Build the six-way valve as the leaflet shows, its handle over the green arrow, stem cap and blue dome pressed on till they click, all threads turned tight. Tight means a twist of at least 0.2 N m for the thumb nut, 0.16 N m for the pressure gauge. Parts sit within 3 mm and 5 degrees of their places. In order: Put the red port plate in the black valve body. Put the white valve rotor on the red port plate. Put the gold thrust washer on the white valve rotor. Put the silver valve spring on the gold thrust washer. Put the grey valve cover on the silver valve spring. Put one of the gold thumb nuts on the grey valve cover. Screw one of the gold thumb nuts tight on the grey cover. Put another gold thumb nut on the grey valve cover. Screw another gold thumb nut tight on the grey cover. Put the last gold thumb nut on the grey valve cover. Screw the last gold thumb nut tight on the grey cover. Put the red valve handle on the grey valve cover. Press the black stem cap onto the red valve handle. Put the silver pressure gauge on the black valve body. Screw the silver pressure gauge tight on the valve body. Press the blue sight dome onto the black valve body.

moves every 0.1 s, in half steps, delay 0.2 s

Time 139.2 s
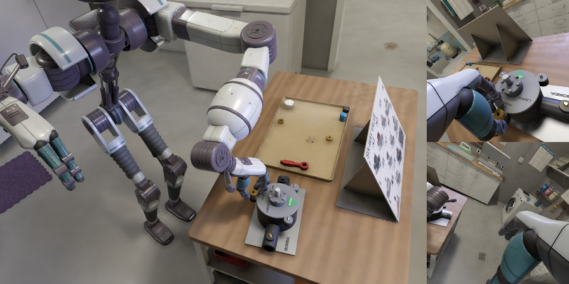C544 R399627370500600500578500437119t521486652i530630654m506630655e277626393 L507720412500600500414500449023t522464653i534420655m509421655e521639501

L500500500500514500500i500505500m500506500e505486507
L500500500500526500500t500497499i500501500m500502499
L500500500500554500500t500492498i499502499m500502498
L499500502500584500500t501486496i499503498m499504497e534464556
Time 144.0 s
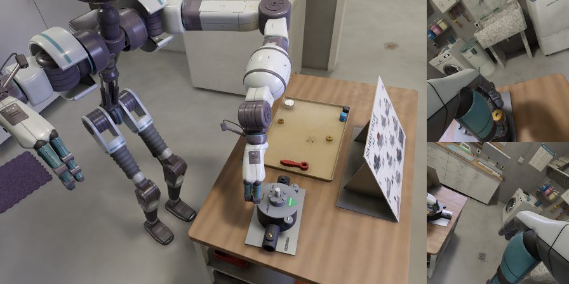C544 R399627370500600500578500437119t521486652i530630654m506630655e277626393 L506720413499600500496499600030t521468654i534417654m509417655e539637545

L501500498499418497500
L501500498501406498500e483520437
L499500497502396496500
L502498496502388496500e465524398
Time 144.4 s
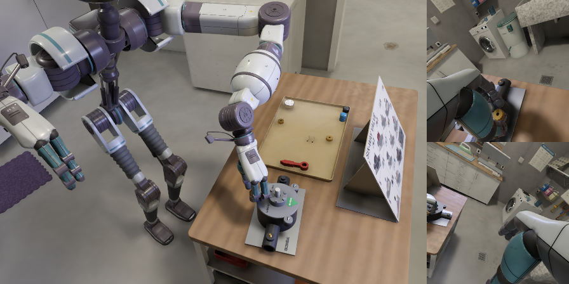C544 R399626370500600500578500437119t521486652i530630654m506630655e277626393 L507720413499600500445500584030t521468654i534417654m509417655e538641541

L504500497502384496500
L503502499505384496500e449528390
L500502500506386497500e447488386
L500498500504390497500m500499500e446440388
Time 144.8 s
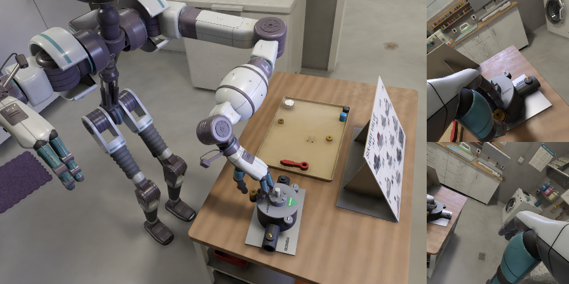C544 R399627370500600500578500437119t521486652i530630654m506630655e277627393 L507720412498600498402499521030t521468654i534417654m509418654e532647524

L500496500505414496500e455434413
L500496500505444496500e467452442
L500498500504472497500
hold
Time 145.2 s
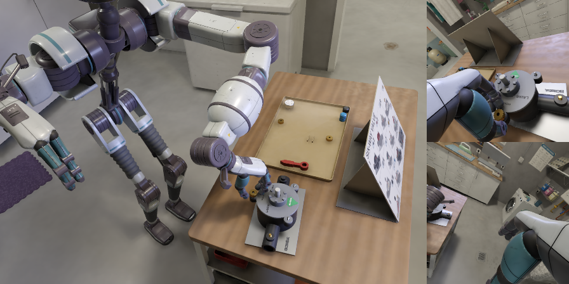C544 R399627370500600500578500437119t521486652i530630654m506630655e277626393 L507720412499600499409499459030t521468654i534417654m509417654e523640505

L502498501502498501500
hold
L500500500t500497500m500501500
L500500500500502500500t500494500i500503501m500505500
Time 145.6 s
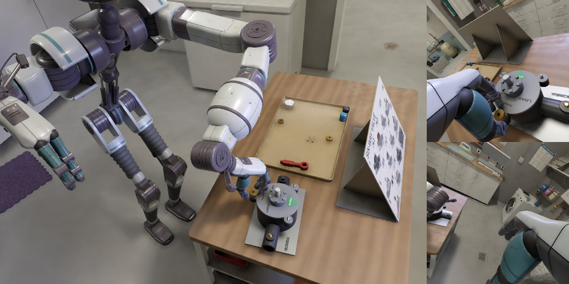C544 R399627370500600500578500437119t521486652i530630654m506630655e277626393 L507720412500600500415500448030t521468654i534417654m509417654e521638501

L500500500500504500500t500494500
L502500501500506500500t500495500i500505500m500505500
L502500501500506500500t500499500i500507500m500505500
L500500500500514500500i500507500m500505500e505486507
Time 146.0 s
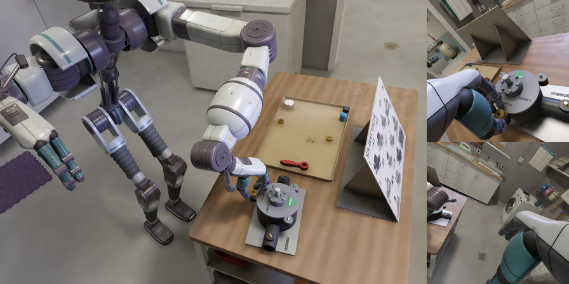C544 R399627370500600500578500437119t521486652i530630654m506630655e277626393 L507720412500600500414500450022t521463654i534420655m509421654e521638501

L500500500500526500500i500503500m500505500
L500500500500550500500t500494499i499502499m500501499
L499502502500572500500t500488497i499504498m500502498e530468547
L499500502497586501500t501484495i499507497m499504497
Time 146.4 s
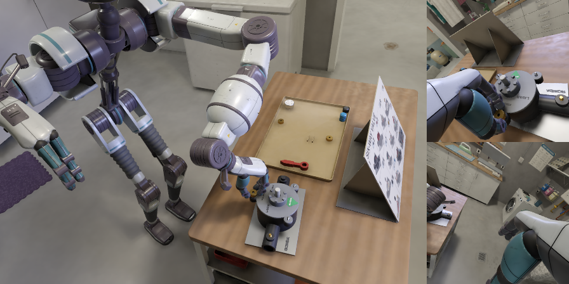C544 R399627370500600500578500437119t521486652i530630654m506630655e277626393 L507720412500600501407500462019t522464654i534424655m509425655e522636503

L500500500497588501500t501485496e537464571
L500500500499588502500t501487496
L500498500499586502500m500505498e532474573
L500498500497558501500
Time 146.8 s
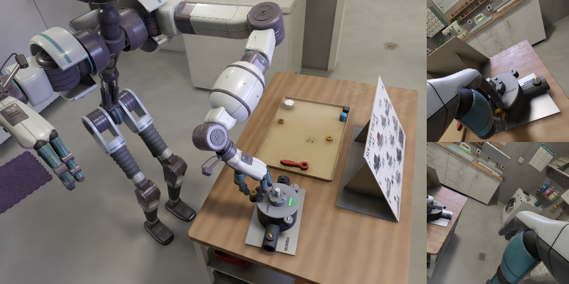C544 R399626370500600500578500437119t521486652i530630654m506630655e277626393 L507720412501600501402501521016t522461653i534424655m508425654e528629514

L500498500497524501500
hold
L498498499499500502500
L498498499499504502500t500485496i498509498m500506498
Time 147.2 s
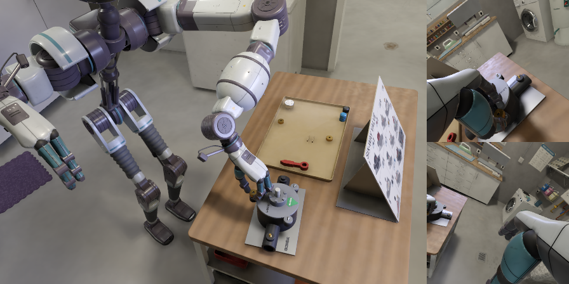C544 R399627370500600500578500437119t521486652i530630654m506630655e277626393 L507720413501600501415501552016t522461653i534423655m509425654e533626523

L500498500499528502500t501476492i497513496m500510496
L500498500499558502500t502472490i497516495m499512495e517488550
L500498500499576502500t502472490m499513495
L498498499499580502500e516482556
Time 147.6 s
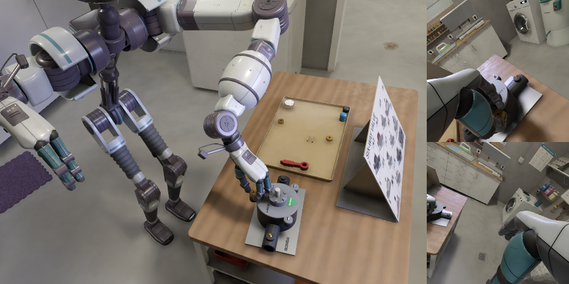C544 R399627370500600500578500437119t521486652i530630654m506630655e277626393 L507720412501600500419500558016t522460653i534424655m509425654e533626526

L498500499499580502500
L498500499499580502500i497516494e506468532
L498500499498568504500e498454512
L498498499498556504500t498472490
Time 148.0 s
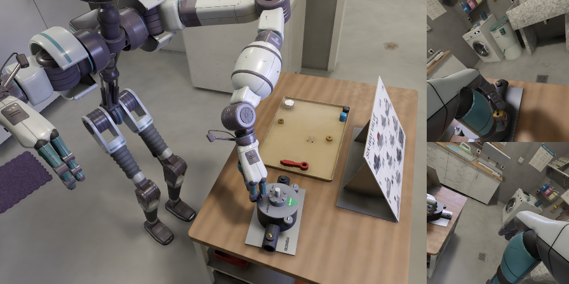C544 R399627370500600500578500437119t521486652i530630654m506630655e277626393 L507720413501600501467500595014t524460653i534424655m508426654e536622536

L496498500499550502500e491460491
L496498498499538502500
Lt495472489m501509495
hold
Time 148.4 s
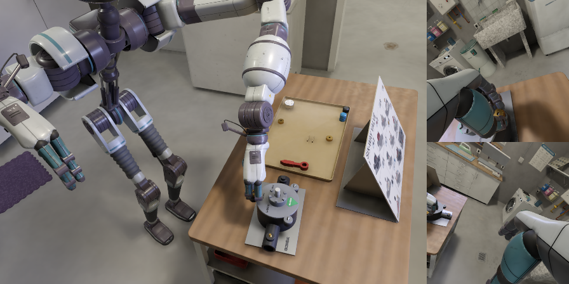C544 R399627370500600500578500437119t521486652i530630654m506630655e277626393 L507720413501600500506500600014t526459653i534424655m507427654e536614537

hold
L494498499500502500500t493472489m500508496
hold
hold
L494498499502518501500
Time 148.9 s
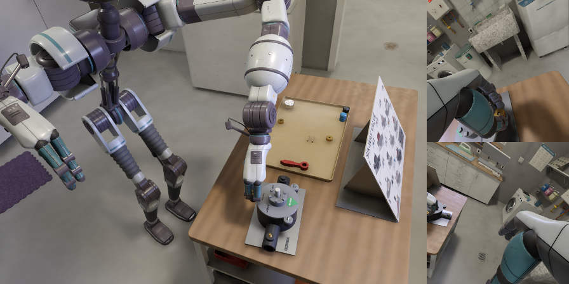C544 R399627370500600500578500437119t521486652i530630654m506630655e277626393 L508720413500600499511500599014t526459653i534423655m508428653e535613537

L492498498502536501500e511548510
L493498496500546500500e517590523
L492498498500552500500e517616524
L491496500499550502500
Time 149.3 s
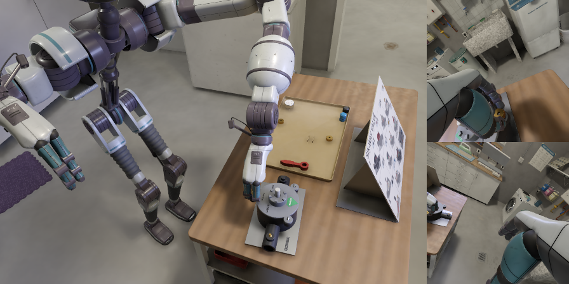C544 R399627370500600500578500437119t521486652i530630654m506630655e277626393 L508720413501600500518500598013t522459653i534423655m508428653e536616538

L491496500501532503500
hold
Lt495473489i498519493m501506497
hold
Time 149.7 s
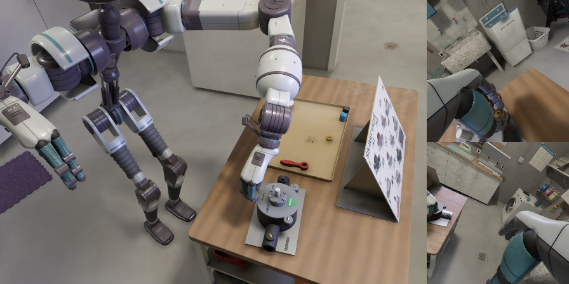C544 R400627370500600500578500437119t521486652i530630654m506630655e277626393 L508720412500600499548501588013t523459653i533422655m508429653e538633541

Lt496483494i498511496m501503498
Lt499497500i499501500m500501500
L488494501t500501500i499499500m499500500
L490492502i499499500m500499500
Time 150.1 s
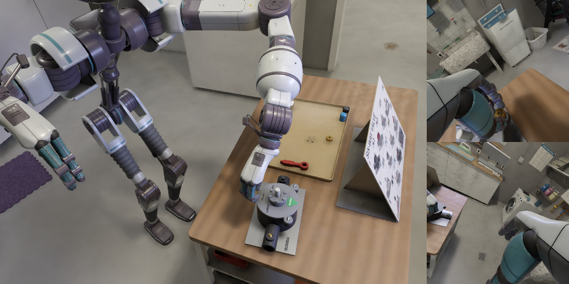C544 R399627370500600500578500437119t521486652i530630654m506630655e277626393 L508720412500600499549500587013t523460653i535423655m508429653e538633541

L492488503i499499500m500498500
L495480504t500499499i500498500
L504472509t500502499i500495500m500496499
L523468521500496500500t499506500i500493500m500490500
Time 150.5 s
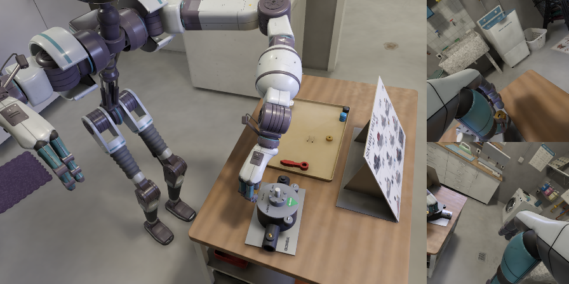C544 R399627370500600500578500437119t521486652i530630654m506630655e277626393 L507718412500600500550500586018t523463654i533421655m508427654e538633541

L541472537500490500500t499508500i500493500m501488501e509478548
L557482555500486500500t499506500i500497499e511480565
L568496565502484501500t499503500i500499500e510490571
L575510573502482501500m501498500e509500582
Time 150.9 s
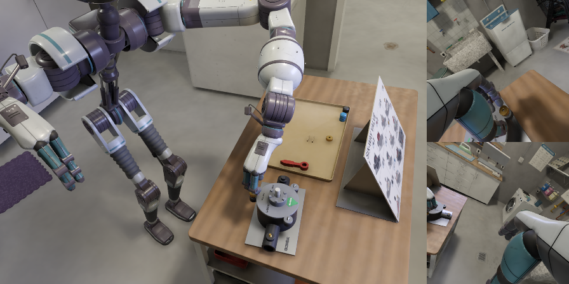C544 R399627370500600500578500437119t521486652i530630654m506630655e277626393 L512712417501600499547500588033t522468653i533414655m508417654e539630546

L579516573500480500500e507502582
L581524574500480500500e504506579
L581524574500480500500e501508575
L579522573500482500500e498508578
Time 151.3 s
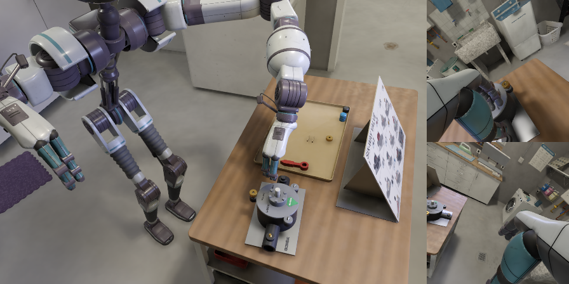C544 R399627370500600500578500437119t521486652i530630654m506630655e277626393 L526714431500600500536500593036t522470653i533414655m509414654e541629563

L578524575502482501500e496510572
L579522573500480500500e494508567
L581524574500480500500e493508566
L581522574501480498500
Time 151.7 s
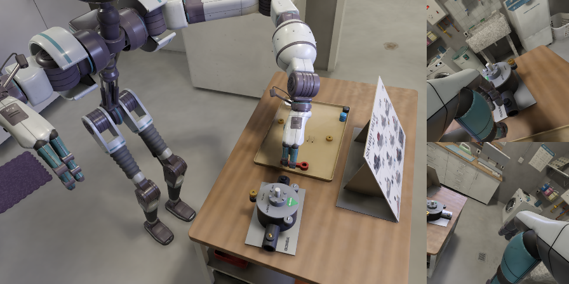C544 R399626370500600500578500437119t521486652i530630654m506630655e277626393 L542718446500600499523501597036t522470653i533414655m509414654e540631578

L581522574503480499500
L579522573500480500500e489510555
L579524573500482500500e488508553
L578524575501482498500e488508548
